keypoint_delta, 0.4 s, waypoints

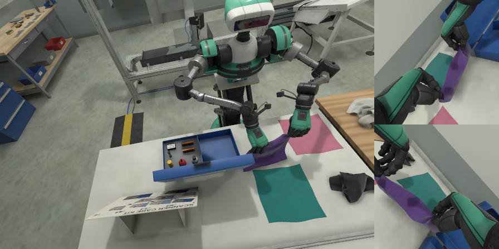R 233 767 417, -1 100 -1, 41 -1 -91, 0, tips 16 41 123, 22 53 126, 4 52 125, -13 48 122, -27 49 110. L 397 752 476, -1 100 -1, 29 1 96, 0, tips 17 -43 124, 20 -56 125, 7 -48 126, -12 -47 122, -28 -49 109. Base. Camera 1781, -11 78 61, 99 14 0

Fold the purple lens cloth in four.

R497526530501499501501499501t501513495i498490496m500497499r500500500l500500500 L495533534501499501501499501t503467482i500518492m498510494r500499500l500499500 B500500500
